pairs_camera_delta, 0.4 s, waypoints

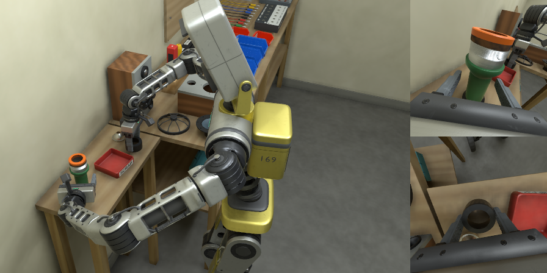R -285 25 1677, -4 79 62, -22 59 -77, 66. L -427 144 1446, -12 -43 90, 99 -4 11, 76. Base. Camera 1960, 4 -78 -62

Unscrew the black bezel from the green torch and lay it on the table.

R: position x=-1 y=+6 z=+5 grip=+16 | L: position x=+0 y=+0 z=+0 rotation rx=+0.1 ry=+0.0 rz=+0.1 | base forward=+0 left=+0 turn_left=+0.0
